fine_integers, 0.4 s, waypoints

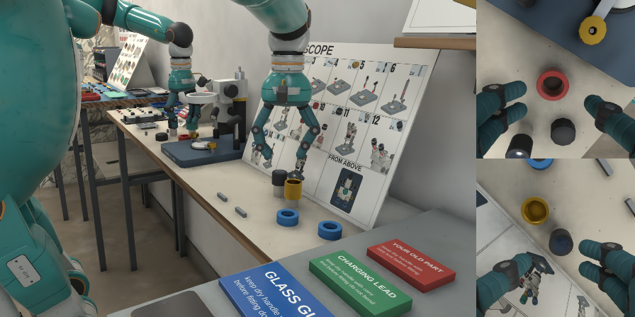R 448 -336 93, -1 -1 -100, -78 63 0, 44, tips 0 -32 145, 12 30 146, -12 30 146. L 425 122 64, -1 -1 -100, -89 -45 1, 54, tips 0 36 146, 12 -35 146, -12 -35 147. Base. Camera 34 -898 305, 46 83 -31, 87 -49 0
44846,-33597,9329,13534,-28241,41,4407,0,-3152,14512,1152,2956,14634,-1152,2973,14643,42493,12159,6404,26658,-16464,-35,5375,0,3587,14551,1151,-3498,14646,-1152,-3497,14676,0,0,0

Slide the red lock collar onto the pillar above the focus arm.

44879,-33638,9284,13498,-28284,81,4367,0,-3075,14486,1151,2993,14641,-1151,2954,14650,42641,12175,1990,26658,-16466,-39,5403,0,3589,14545,1152,-3467,14642,-1152,-3480,14679,-1,-1,0
